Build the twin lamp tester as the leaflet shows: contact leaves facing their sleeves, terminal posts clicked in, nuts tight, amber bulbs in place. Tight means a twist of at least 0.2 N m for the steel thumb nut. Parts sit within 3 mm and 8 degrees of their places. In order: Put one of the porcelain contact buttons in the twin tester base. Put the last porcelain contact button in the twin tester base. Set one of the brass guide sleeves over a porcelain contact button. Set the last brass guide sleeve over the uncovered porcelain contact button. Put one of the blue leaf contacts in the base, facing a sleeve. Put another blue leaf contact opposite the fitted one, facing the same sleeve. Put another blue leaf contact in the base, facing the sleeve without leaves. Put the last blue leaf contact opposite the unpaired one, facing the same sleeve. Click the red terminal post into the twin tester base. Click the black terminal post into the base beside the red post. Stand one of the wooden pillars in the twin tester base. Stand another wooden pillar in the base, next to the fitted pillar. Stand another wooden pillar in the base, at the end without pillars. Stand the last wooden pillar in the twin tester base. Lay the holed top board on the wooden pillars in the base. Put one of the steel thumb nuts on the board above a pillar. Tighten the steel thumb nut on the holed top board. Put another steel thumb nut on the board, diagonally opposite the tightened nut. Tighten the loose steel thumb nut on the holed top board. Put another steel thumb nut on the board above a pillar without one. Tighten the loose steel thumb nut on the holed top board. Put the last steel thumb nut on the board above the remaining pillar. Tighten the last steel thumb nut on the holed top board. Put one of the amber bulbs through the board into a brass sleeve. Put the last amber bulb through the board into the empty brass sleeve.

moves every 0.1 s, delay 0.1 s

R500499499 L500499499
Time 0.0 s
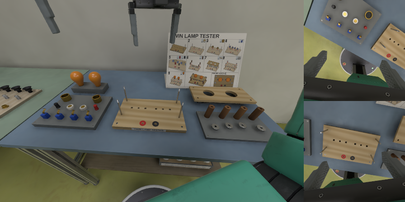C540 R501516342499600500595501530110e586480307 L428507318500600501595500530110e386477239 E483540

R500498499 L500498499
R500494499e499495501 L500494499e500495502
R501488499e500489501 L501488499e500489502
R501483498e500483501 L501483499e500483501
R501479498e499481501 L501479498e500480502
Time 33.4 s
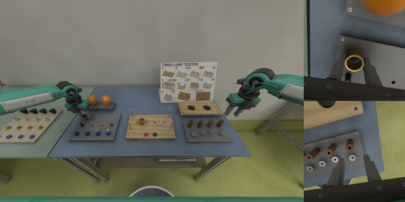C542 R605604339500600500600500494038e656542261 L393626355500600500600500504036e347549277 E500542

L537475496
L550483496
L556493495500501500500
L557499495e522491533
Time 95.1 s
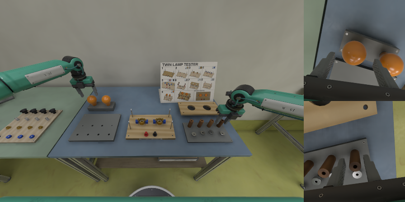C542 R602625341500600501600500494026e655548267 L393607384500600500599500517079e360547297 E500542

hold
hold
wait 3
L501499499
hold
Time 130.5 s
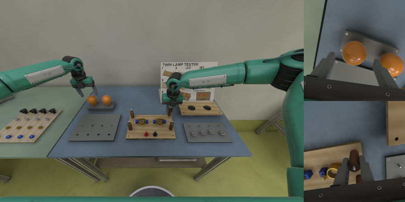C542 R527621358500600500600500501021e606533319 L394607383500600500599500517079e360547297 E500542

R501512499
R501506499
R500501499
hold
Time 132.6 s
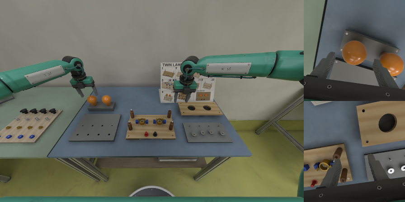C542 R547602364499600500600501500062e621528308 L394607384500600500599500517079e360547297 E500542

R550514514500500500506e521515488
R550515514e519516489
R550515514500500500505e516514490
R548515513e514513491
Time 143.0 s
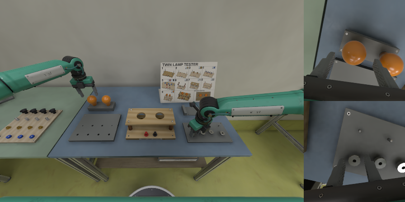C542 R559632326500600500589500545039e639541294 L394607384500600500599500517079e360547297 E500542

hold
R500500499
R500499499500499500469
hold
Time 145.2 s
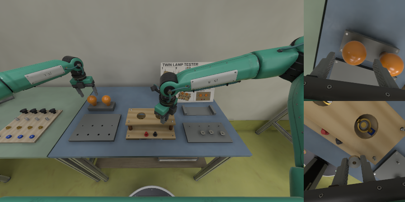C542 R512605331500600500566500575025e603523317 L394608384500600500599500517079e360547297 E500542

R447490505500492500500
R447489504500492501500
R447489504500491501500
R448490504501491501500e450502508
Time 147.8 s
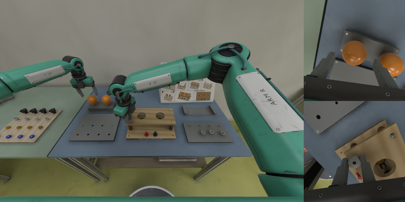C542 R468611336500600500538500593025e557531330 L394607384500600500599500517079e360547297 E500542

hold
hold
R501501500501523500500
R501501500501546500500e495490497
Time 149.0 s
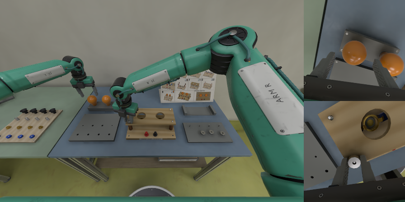C542 R468613336499600500589501454025e552519325 L394607384500600500599500517079e360547297 E500542

R502501499500558499500
R502501499500559499500
R502501499500558499500e485483489
R502501499500558499500
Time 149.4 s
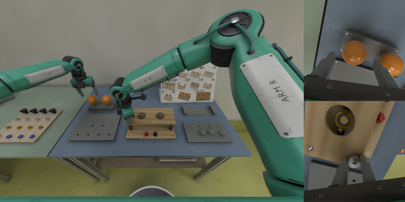C542 R468613336499600500526500403025e547511320 L394607384500600500599500517079e360547297 E500542

R502501499500559499500
R502501499500558499500e487491491
R502501499500559499500e493497496
R502501499500559499500e496501499
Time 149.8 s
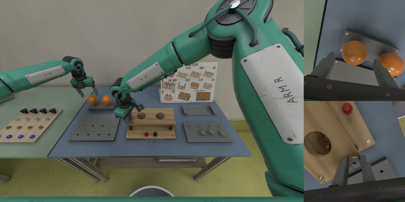C542 R468613336499600500446500416025e543506316 L394608384500600500599500517079e360547297 E500542

R502501499500559499500e497502501
R502501499500558499500e498503502
R502501499500558499500e499504502
R502501499500558499500e497503501
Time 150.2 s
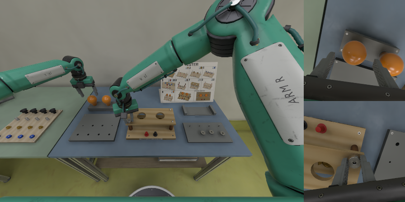C542 R468613336499600500401499483025e543506316 L394607384500600500599500517079e360547297 E500542

R502500499500558499500e497502500
R502500499500559499500e498503502
R502500499500559499500e498504502
R502500499500555499511e496501500
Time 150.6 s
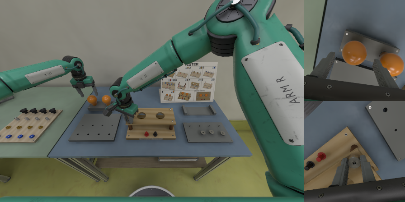C542 R468613336499600500422499562025e543505316 L394607384500600500599500517079e360547297 E500542

R502500499500536499500
R501500498500513499500
R501499498500482500500
R501499499500457500500
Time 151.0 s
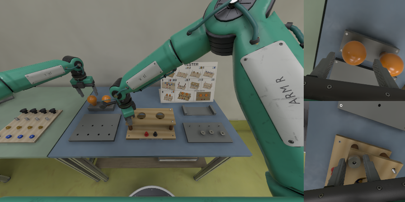C542 R468614336500600501454500589036e541504315 L394607384500600500599500517079e360547297 E500542

R501499500500444500500
R501499500500442500500
R501499499500442501500
R501499499500443501500
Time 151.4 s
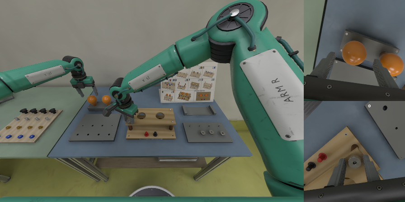C542 R468613336500600500404500528036e549513322 L394607384500600500599500517079e360547297 E500542

R501499499500442500500
R500499499500442500500
R500500499500442500500
R501500499500442501500e507518508
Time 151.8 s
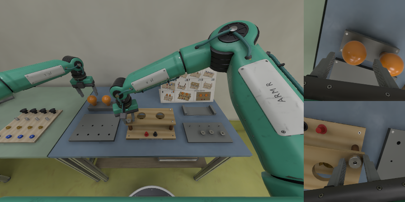C542 R468613336500600500410500457036e552520325 L394607384500600500599500517079e360547297 E500542

R501499499500442501500
R501499499500442500500
R501499499500442500500
R501499499500442500500
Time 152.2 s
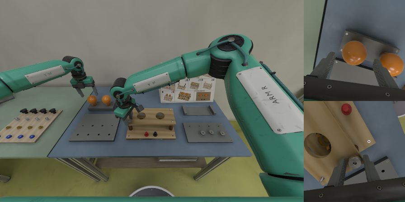C542 R468614336500600500482500402036e556529329 L394608384500600500599500517079e360547297 E500542

R501499499500443500500e504514504
R501500499500442500500
R501499499500442500500
R501499499500442500500
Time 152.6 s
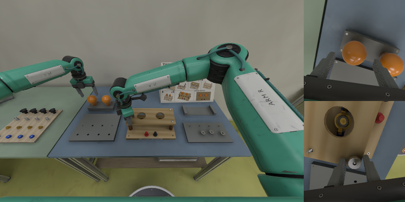C542 R468613336500600500561500421036e558534330 L394607384500600500599500517079e360546297 E500542

R501499499500442501500e502511503
R501500499500442500500
R501499499500443500500
R501499499500443500500
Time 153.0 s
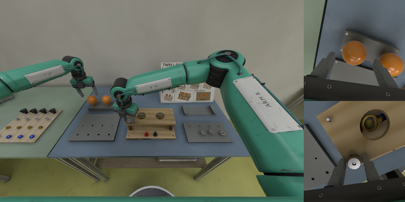C542 R468614336500600501598500481036e559537331 L394608384500600500599500517079e360547297 E500542

R501499500500442500500
R501499499500442500500
R501500499500442500500e499507501
R501499499500446500481
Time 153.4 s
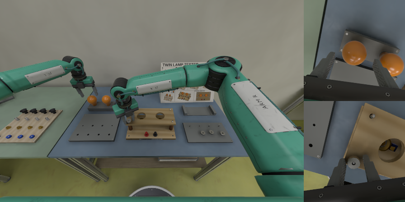C542 R468614336500600500573500568036e560542332 L394608384500600500599500517079e360547297 E500542

R500498499500463500500
R501498500500483500500
R501499500500495500500
hold
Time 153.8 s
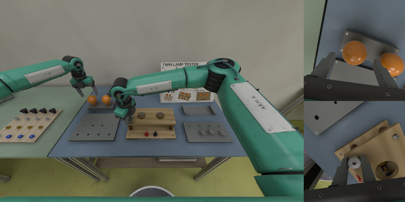C542 R468614335500600500537500593025e560543332 L394607384500600500599500517079e360547297 E500542

hold
R501499500501524500500
R501499500501547500500
R501499500501558500500
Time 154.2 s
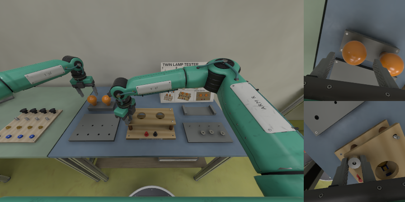C542 R468614335500600500555500584025e560542332 L394607384500600500599500517079e360547297 E500542

R502499500500559500500e497490498
R502499500500559500500
R502499500500559500500
R502499500501559499500
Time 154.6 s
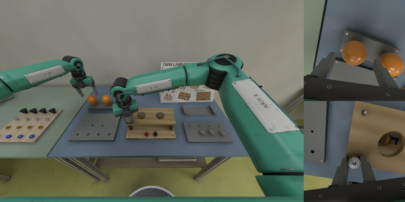C542 R468613336500600500596500527025e559539332 L394607384500600500599500517079e360546297 E500542

R502499500501559499500
R502499500500559500500
R502499500500559500500e496487497
R502499500500559500500
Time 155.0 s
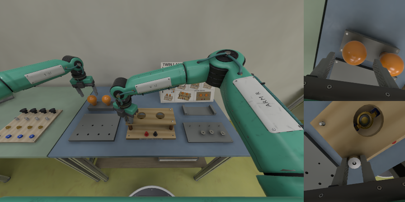C542 R468613336500600500579500438025e558534330 L394607384500600500599500517079e360546297 E500542

R502499500501560499500
R502499500501560499500
R502499500500559499500
R502498500500559500500e493486495
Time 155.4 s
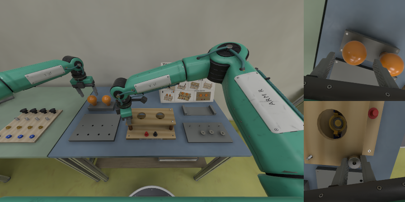C542 R468614336500600500506500400025e556529329 L394607384500600500599500517079e360547297 E500542

R502498499500559500500
R502498499501559499500
R502498499500559499500
R502499499500559499500e489483493
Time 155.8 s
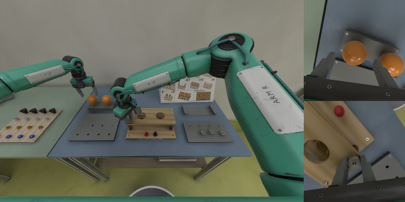C542 R468614336500600500439500421025e554524327 L394607384500600500599500517079e360546297 E500542

R502499499500559499500
R502499499501559499500
R502499499501559499500
R502499499500559499500
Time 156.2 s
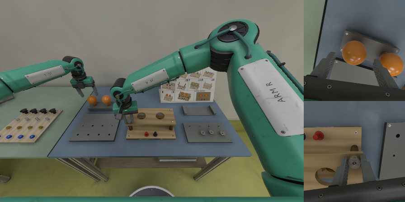C542 R468614336500600500400500493025e551517324 L394608384500600500599500517079e360547297 E500542

R502499499500558499500
R502499499500557499500e482481486
R502499499500554499511
R502499499500537499500
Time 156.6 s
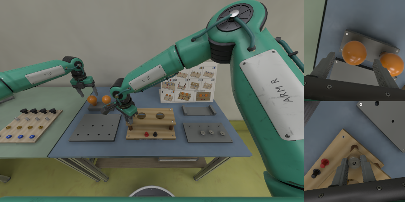C542 R468614336499600500435500576025e544507317 L394608384500600500599500517079e360547297 E500542

R502498499500514499500
R501498499500482500500
R500499499500457500500
R501500499500444500500
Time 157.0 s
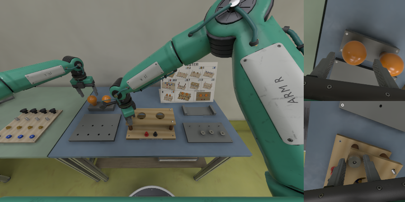C542 R468614336500600500438500579036e545508318 L394608384500600500599500517079e360547297 E500542

R501499499500442501500
R501499499500442501500
R501499500501442501500
R501499499501442500500
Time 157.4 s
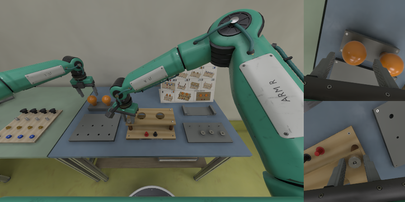C542 R468614336500600500400500507036e551517324 L394608384500600500599500517079e360547297 E500542

R501499499500442500500
R501500499500442500500
R501500499500443501500e506518507
R501499499500443500500
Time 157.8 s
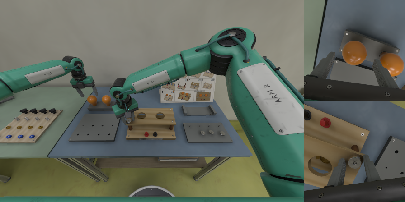C542 R468614336500600500421500439036e554523327 L394608384500600500599500517079e360547297 E500542

R500499499500442500500
R500499499500442500500
R501499499500442500500
R501499499500442500500e504513504
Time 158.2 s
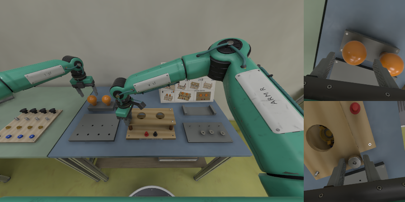C542 R468613336500600501502501400036e557531329 L394607384500600500599500517079e360546297 E500542

R501499499500442500500
R501499499500442500500
R501499499499442500500
R501499499499442500500e502512503
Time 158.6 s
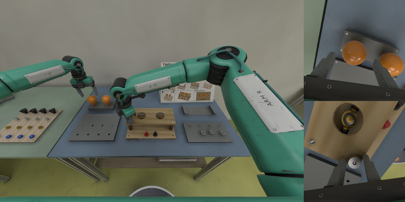C542 R468613336500600501569500427036e558534330 L394607384500600500599500517079e360546297 E500542

R501500499500442500500
R501499499500443501500
R501499499500442500500
R501499500500442500500
